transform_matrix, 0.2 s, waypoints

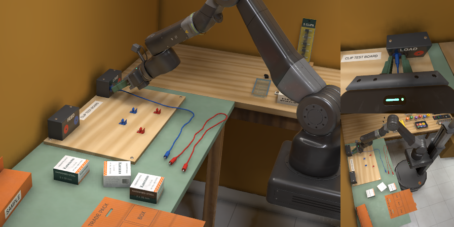R 776 -178 851, 80 1 -59, 2 -100 0, 24. Base. Camera 19 1468 1662, 28 -85 -45, -94 -34 5
matrix: 0.595 0.015 0.804 0.776 0.009 -1.000 0.012 -0.178 0.804 0.000 -0.595 0.851; gripper: 0.024
base: 0.000 0.000 0.000

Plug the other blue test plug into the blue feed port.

matrix: 0.593 0.023 0.805 0.755 0.015 -1.000 0.017 -0.173 0.805 0.002 -0.593 0.871
